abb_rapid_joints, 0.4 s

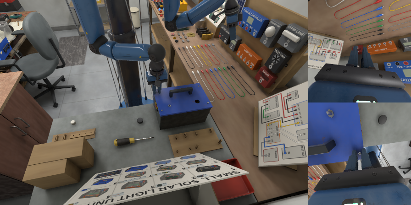R joints -28 -6 109 0 -103 -129, 359 -68 157, 0 0 -100, -39 -92 0, 15. L joints 35 -1 131 0 -108 0, 395 434 316, 31 21 -93, -57 82 0, 16. Torso joints 845. Base. Camera 811 -401 726, -53 37 -76, 58 81 -1
T_ROB_R: MoveAbsJ [-27.7,-6.1,109.2,0.2,-103.1,-129.2], vmax, fine, tool0;
T_ROB_R: g_MoveTo 15.3;
T_ROB_L: MoveAbsJ [34.8,-0.6,130.9,0.2,-108.2,0.2], vmax, fine, tool0;
T_ROB_L: g_MoveTo 15.6;
Set_torso [845.0];
Set_base [0.0,0.0,0.0];

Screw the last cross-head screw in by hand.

T_ROB_R: MoveAbsJ [-27.8,-6.0,109.2,0.1,-103.3,-165.3], vmax, fine, tool0;
Set_base [-0.1,-0.1,0.0];
